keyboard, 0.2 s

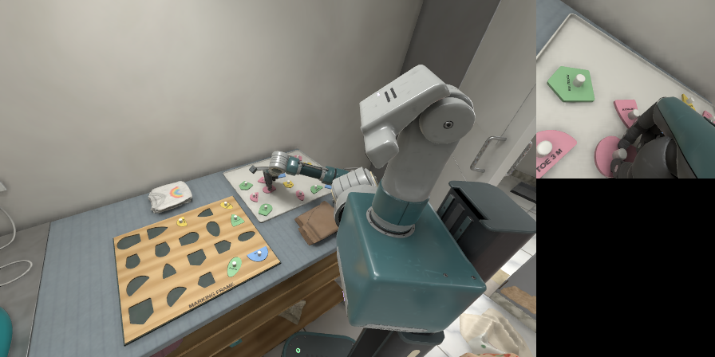R 13 710 891, 3 100 0, -27 1 96, 3, tips 15 33 125, 16 59 126, 7 44 74, -10 40 66, -21 39 60. Base. Camera 735, 1 60 80, 100 -2 0

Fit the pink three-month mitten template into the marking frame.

> x3 thumb 0 5 -1 index 0 1 -1
